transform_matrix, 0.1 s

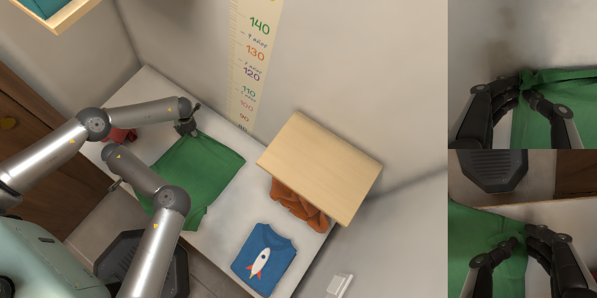R 388 173 21, 0 4 -100, -1 100 4, 13, tips 0 -17 144, 23 13 147, 0 14 147, -23 14 147. L 681 151 17, 0 3 -100, -1 -100 -3, 4, tips 0 9 141, 23 -13 144, 0 -13 144, -23 -13 145. Base. Camera 371 -287 1176, 28 21 -94, 62 -78 1
right matrix: -1.000 -0.010 -0.001 0.388 -0.010 0.999 0.041 0.173 0.001 0.041 -0.999 0.021; gripper: 0.013; thumb: 0.000 -0.017 0.144; index: 0.023 0.013 0.147; middle: 0.000 0.014 0.147; ring: -0.023 0.014 0.147
left matrix: 1.000 -0.008 0.000 0.681 -0.008 -1.000 0.029 0.151 0.000 -0.029 -1.000 0.017; gripper: 0.004; thumb: 0.000 0.009 0.141; index: 0.023 -0.013 0.144; middle: 0.000 -0.013 0.144; ring: -0.023 -0.013 0.145
base: 0.000 0.000 0.000

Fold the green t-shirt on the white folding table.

right matrix: -1.000 -0.009 -0.002 0.388 -0.009 0.999 0.044 0.172 0.002 0.044 -0.999 0.019; gripper: 0.005; thumb: 0.000 -0.014 0.145; index: 0.023 0.009 0.147; middle: 0.000 0.009 0.147; ring: -0.023 0.009 0.147
left matrix: 1.000 -0.008 0.000 0.682 -0.008 -1.000 0.029 0.149 0.000 -0.029 -1.000 0.017; gripper: 0.000; thumb: 0.000 0.007 0.141; index: 0.023 -0.010 0.145; middle: 0.000 -0.010 0.144; ring: -0.023 -0.011 0.144
